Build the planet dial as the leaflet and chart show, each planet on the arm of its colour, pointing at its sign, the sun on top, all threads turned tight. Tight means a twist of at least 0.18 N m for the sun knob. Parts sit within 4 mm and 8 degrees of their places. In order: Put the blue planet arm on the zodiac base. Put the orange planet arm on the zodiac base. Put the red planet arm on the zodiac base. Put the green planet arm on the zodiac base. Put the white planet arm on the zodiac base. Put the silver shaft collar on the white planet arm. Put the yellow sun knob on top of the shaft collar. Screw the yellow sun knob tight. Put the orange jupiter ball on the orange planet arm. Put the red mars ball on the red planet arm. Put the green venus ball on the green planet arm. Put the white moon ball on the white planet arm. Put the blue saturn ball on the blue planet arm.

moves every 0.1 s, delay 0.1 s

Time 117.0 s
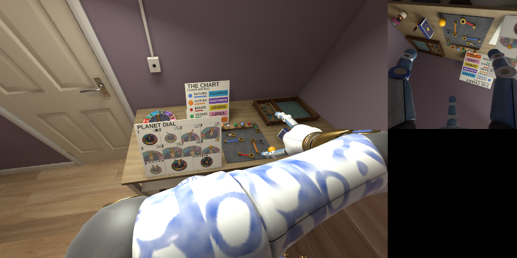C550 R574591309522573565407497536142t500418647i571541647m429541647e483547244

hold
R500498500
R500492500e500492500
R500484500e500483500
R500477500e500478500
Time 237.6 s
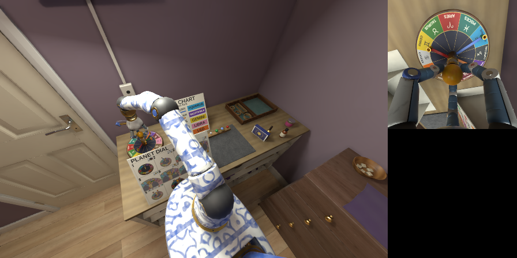C550 R412671379500600500541500591036t500474646i523514646m479514646e473581334

R498499498499553500500
R498499498499553500500
R498499498500554500500e494497494
R498499498500554500500
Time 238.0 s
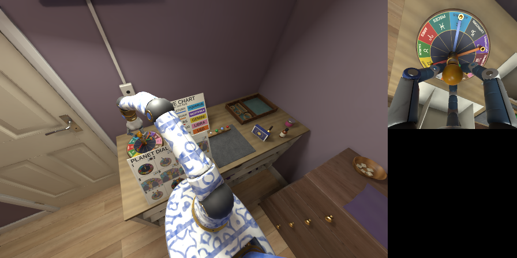C550 R412671379500600500594500535036t500474645i523514646m479514646e470580330

R499500499499552500500
R499500499499545500500
R499499499500535500500
R499499499500519500500i484492493m514489493
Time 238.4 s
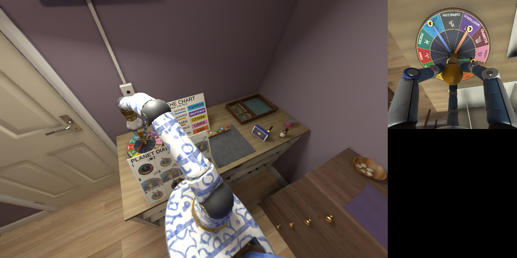C550 R412671379500600500594500466036t500474646i523513646m479514646e467579328

R499499499500506500500
R499500499500501500500
hold
hold
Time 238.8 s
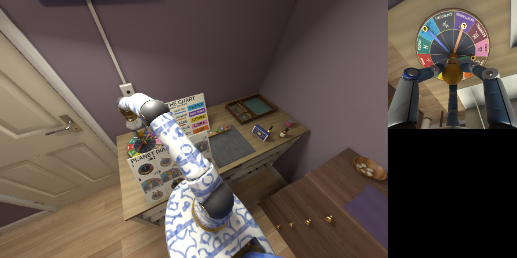C550 R412671379500600500589500455036t500474646i523513646m479514646e466579327

Rt500508497i487494495m510492495
R499500499500497500500t500503499i496498499m504497499
R499500499500486500500t500499500i501500500m499500500
R499501499500473500500t500499500i501500500m499501500
R499501499500459501500t500498500i501500500m498501500
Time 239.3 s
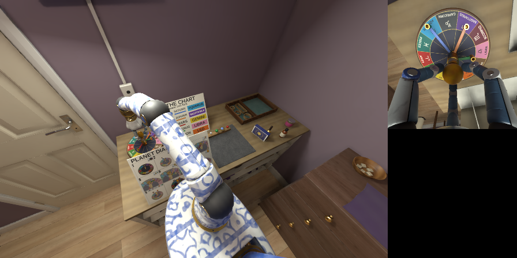C550 R412671379501600500596499473040t500472646i525515647m478515646e467579327

R500500500500450501500t500497500i501500500
R500499500500447501500t500496500i502501500m497502500
R500499500500447500500t500498500i502500499e510504510
R500500500500446500500
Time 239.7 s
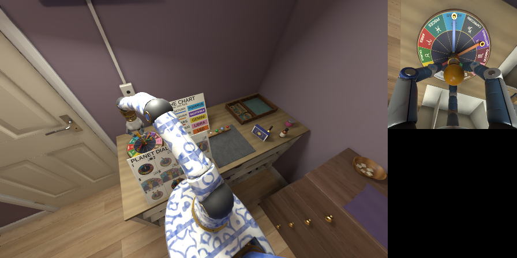C550 R412672379500600500593500537045t500469646i527516647m476516646e469579329

R501500501500446501500t500499500i501500500m497501500
R500500500500447501500i501501500m497500500
R500499500500447500500m497500500
R500499500500446500500t500499501
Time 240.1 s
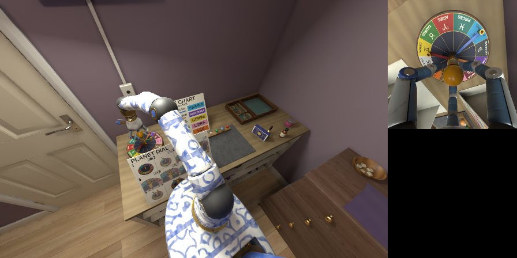C550 R411672379500600500539500592049t500468646i528516646m473517646e473581333

R500500500500446501500t500499501e510505509
R500500500500447501500
R501500500501447501500
R500499500501446500500
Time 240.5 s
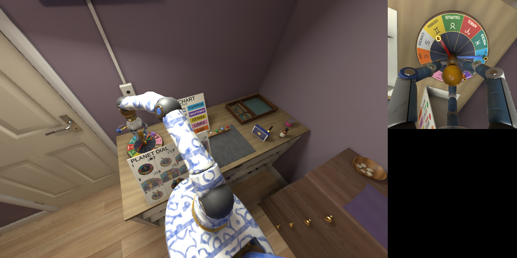C550 R412672379500600500463500593050t500467647i529517646m471517646e476583336

R500499500500446500500
R500500500500447500500
R500500500500447500500e507508508
R501500500500447500500
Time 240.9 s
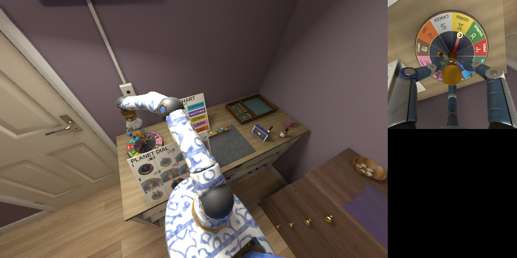C550 R412672379500600500405500530050t500467647i529517646m471517646e479586340

R501500500500447501500
R500500500500446501500
R500499500500446500500
R500500500501447500500
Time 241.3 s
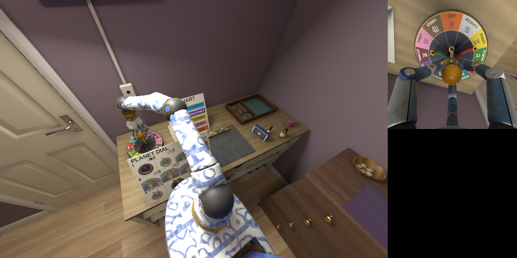C550 R412672379500600499412500453050t500467647i529517646m471517646e481589342

R500500500501447501500e506508506
R501500500500446501500
R500500500500446500500
R500499500501447500500
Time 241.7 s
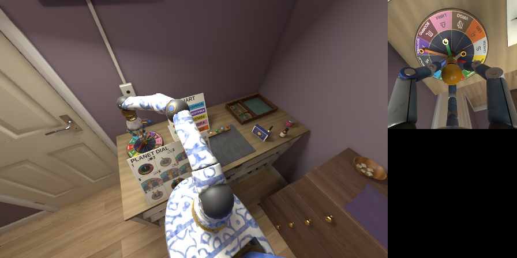C550 R412671379500600499461499408050t500467647i529517646m471517646e483591344

R500500500501448501500t500503500i498499500m502499500
R501500500500455501500t500505500i496498500m504498500e504507505
R500500500500465500500t500505500
R500500500501480500500t500505500i496498500m504497500
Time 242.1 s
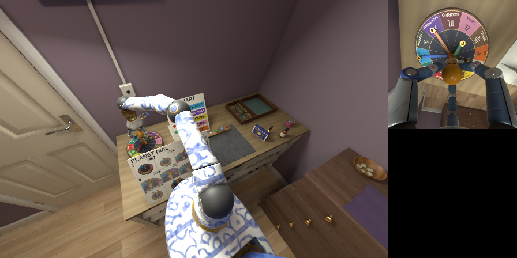C550 R412671379500600499530499405045t500470647i526516646m474516646e484593345

Rt500506500i496498500m504497500
Rt500501499i496498500
R500499499499503500500t500502499i499499500m501499500
R500499499499513500500t500507497i494496497m507496497
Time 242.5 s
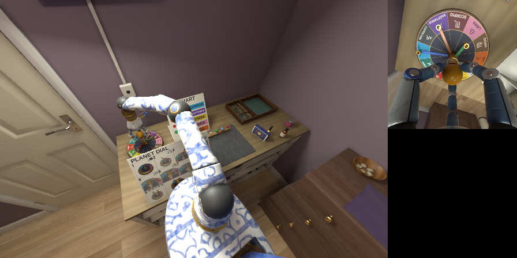C550 R412671379500600500540500408039t500472647i524514647m476514647e484594346

R500500500500526500500t500513495i488493494m513493494
R500500500500540500500t500516494i484491492m516491492e498496498
R500499499500549499500m514490493
R500499499500553499500
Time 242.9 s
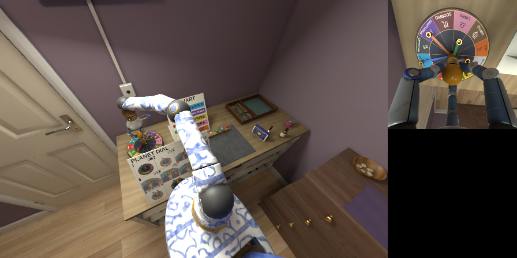C550 R412672379500600500488500401036t500474646i523513646m478513646e483592344

R500499499500554500500i485492494
R500498499499554500500t500514495e498495497
R500499499499554500500
R500499499499554500500
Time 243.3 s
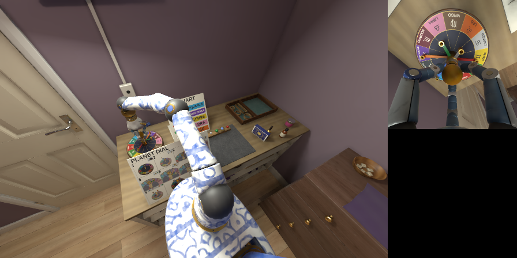C550 R412672379500600500427500431036t500474646i522513646m478513646e482590343

R500499499500553500500
R500499499499553499500
R500499499499554499500e495496495
R499499499500554500500
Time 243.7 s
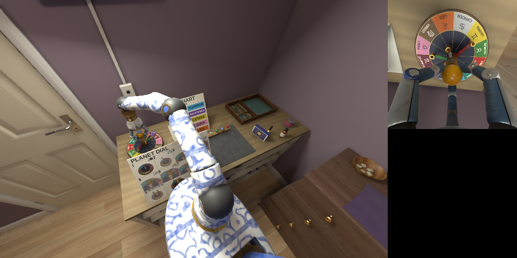C550 R412672379501600500401501513036t500474646i522514646m477513646e479587340

R500499499500553500500
R499499499499553500500
R499499499499554500500
R499499498500554500500i487490493m515491493
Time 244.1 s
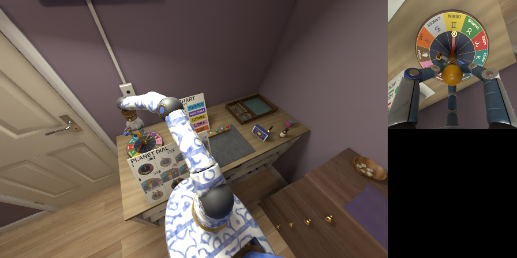C550 R412672379500600500439500579036t500474646i522514646m477513646e477584337

R499499498500554500500e495495494
R499499499500553500500
R499499499499553500500
R499499499499554500500
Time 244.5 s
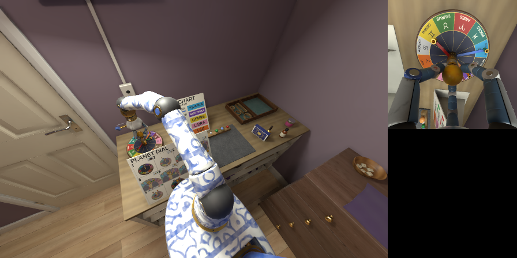C550 R412672379500600500513500599036t500475646i522514646m477514646e474582335

R499499499500554500500
R499499499500553499500
R499499498499553500500e494497494
R499499499500554500500
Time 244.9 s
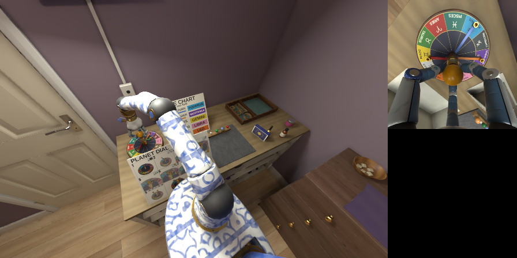C550 R412672379501600500573500569036t500475646i523514646m478514646e471580332

R499499499500554500500t500512495i485489493m514488493
R499499499500554499500
R499499499499552500500
R499499498500544500500e496497495
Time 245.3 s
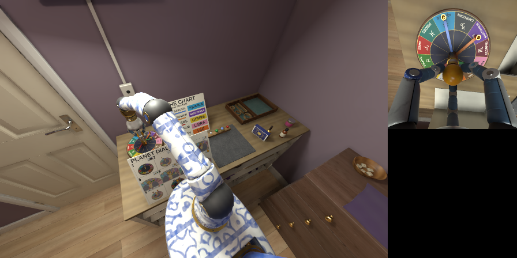C550 R412672379500600500600500496036t500475646i523514646m478514646e468579329

R499499498500535500500
R499499499500520500500
Rt500513495i483491493m512489494
hold
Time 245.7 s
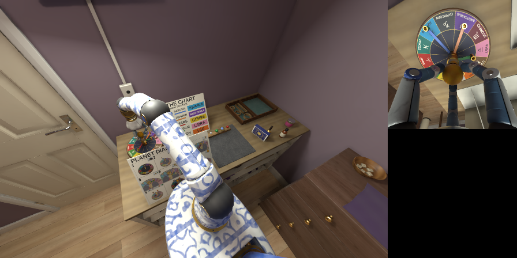C550 R412672379500600500590500456036t500474646i524513646m479514645e467579327

hold
Rt500507498i491495497m506494497
R499500498500497500500t500499500i500499500m501500500
R499500498500487500500i501500500m499500500
R499500499500473500500t500499500i501500500m499501500
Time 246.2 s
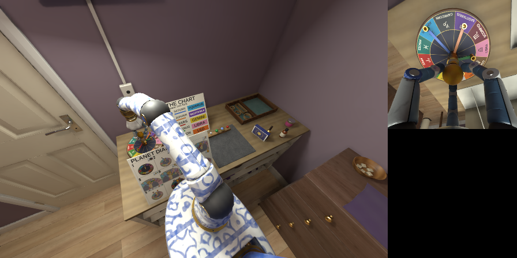C550 R412672379500600500590500456038t500474647i524514646m478514646e467579327

R500501500500459500500t500498500i501500500m498501500
R500500500500450500500t500497500i501499500m497502500
R501499500500447500500t500494499i504501499m495502500
R501499500500447501500t500495500
